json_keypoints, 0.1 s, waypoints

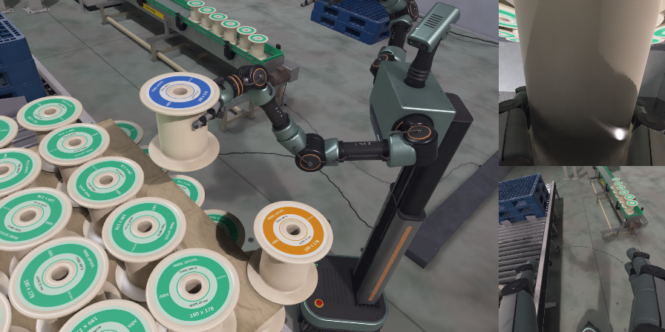R 353 -527 1574, 54 -55 -63, -76 -64 -9, 126, tips 0 -75 146, 12 74 147, -12 74 147. L 751 372 1582, 69 72 -7, -72 70 0, 119, tips 0 69 147, 12 -68 147, -12 -68 147. Camera 565 1143 2112, 1 -74 -67, -100 -6 6
{"right": {"points": [287.9, -461.0, 1650.5, 408.5, -480.4, 1581.1, 297.3, -574.2, 1567.9], "thumb": [0.0, -74.9, 145.6], "index": [11.5, 73.6, 146.7], "middle": [-11.5, 73.6, 146.7]}, "left": {"points": [667.4, 286.6, 1590.2, 700.8, 421.0, 1582.2, 800.8, 323.9, 1581.9], "thumb": [0.0, 68.5, 146.6], "index": [11.5, -68.0, 147.1], "middle": [-11.5, -68.0, 147.1]}}

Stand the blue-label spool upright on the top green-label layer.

{"right": {"points": [287.3, -459.2, 1650.8, 407.9, -478.7, 1581.5, 296.7, -572.6, 1568.4]}, "left": {"points": [664.8, 367.1, 1590.6, 670.3, 501.9, 1582.0, 778.4, 439.9, 1582.1], "thumb": [0.0, 40.6, 151.2], "index": [11.5, -43.7, 151.1], "middle": [-11.5, -44.3, 151.1]}}
